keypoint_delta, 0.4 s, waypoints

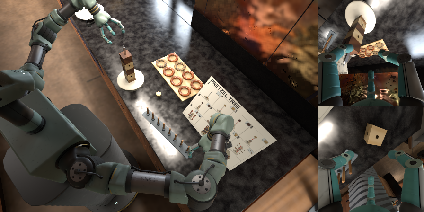R 211 855 206, -18 93 -33, -53 -37 -76, 90, tips 0 -53 146, 46 27 147, -46 27 147. L -251 680 862, 46 88 -8, -45 31 83, 75, tips 0 28 146, 48 -27 146, -47 -27 147. Base. Camera 1888, 1 87 50, 100 -1 0

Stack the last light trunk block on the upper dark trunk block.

R543524487488500506530499484t500499500i500500500m500500500 L500500500t500500500i500500501m500500500 B500500500
